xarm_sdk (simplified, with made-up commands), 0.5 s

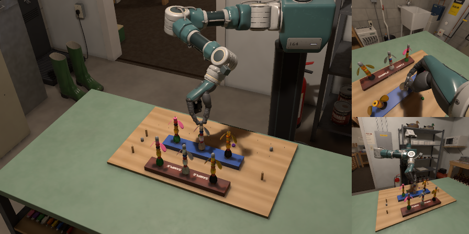R 565 -366 163, 44 12 -89, 25 -97 0, 1, tips 14 34 124, 16 57 125, 7 44 66, -10 40 58, -21 41 53. Base. Camera 1659 -247 1054, -77 -14 -62, -13 99 -6
arm.set_servo_cartesian([564.7, -365.7, 163.2, -179.7, -27.2, 14.6])
arm.set_gripper_position(9)
arm.move_thumb(14.3, 34.3, 124.4)
arm.move_index(16.1, 56.6, 125.1)
arm.move_middle(6.5, 44.2, 65.6)
arm.move_ring(-9.5, 40.1, 58.1)
arm.move_little(-21.4, 40.7, 52.5)
base.move(0.0, 0.0, 0.0)

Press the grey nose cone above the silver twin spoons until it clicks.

arm.set_servo_cartesian([564.5, -365.8, 161.9, -179.8, -27.3, 14.6])
arm.set_gripper_position(48)
arm.move_thumb(14.0, 31.8, 124.6)
arm.move_index(16.1, 59.8, 125.3)
arm.move_middle(6.6, 44.2, 65.7)
arm.move_ring(-9.4, 39.7, 58.4)
arm.move_little(-21.5, 41.1, 52.9)
base.move(-0.1, 0.1, 0.0)
